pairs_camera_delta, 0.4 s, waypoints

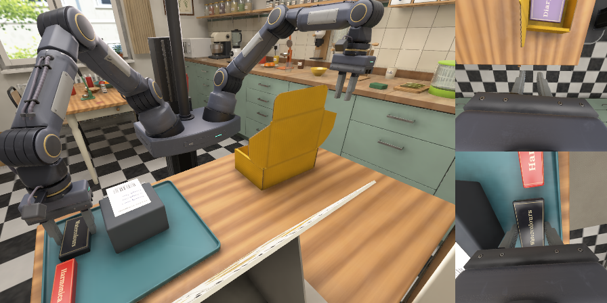R -347 187 498, 2 87 49, -89 24 -38, 54. L 371 -180 701, -4 89 45, -51 -41 76, 24. Base. Camera 419, -2 -87 -49

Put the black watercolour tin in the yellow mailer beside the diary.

R: position x=+11 y=-98 z=-45 rotation rx=+0.1 ry=-0.9 rz=-0.5 grip=-8 | L: position x=+0 y=+0 z=+0 | base forward=+0 left=+0 turn_left=+0.0
